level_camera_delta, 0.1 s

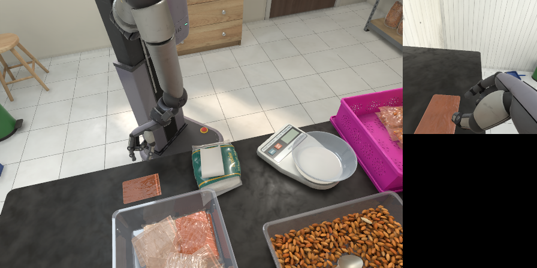R -217 593 421, -6 71 -71, -100 0 9, 18, tips 13 18 104, 13 61 106, 5 37 62, -9 34 55. Camera 1418, -6 76 64, 100 7 0

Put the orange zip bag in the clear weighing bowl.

R501500499500500500501t500499500i500500500m500500500r500500500
